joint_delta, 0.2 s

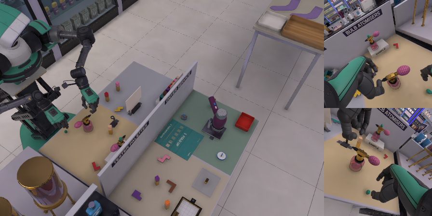R joints 97 54 -90 120 50 -76 81, 526 -138 82, 6 7 -100, 99 -15 5, 21, tips 15 21 125, 15 70 126, 6 43 74, -10 40 66, -21 39 60. L joints 108 26 -94 86 72 -61 64, 613 -15 143, -2 -22 -98, -99 11 0, 13, tips 17 -27 106, 17 -67 107, 7 -44 74, -10 -40 66, -21 -39 60. Torso joints 223. Base. Camera 1459 -640 1397, -32 54 -78, 84 54 3

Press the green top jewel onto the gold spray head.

R486471474483492465515495t501502500i500495500m500500500r500500499l500500500 L501500500501500500500501t500501501i500500500m500500500r500500500l500500500
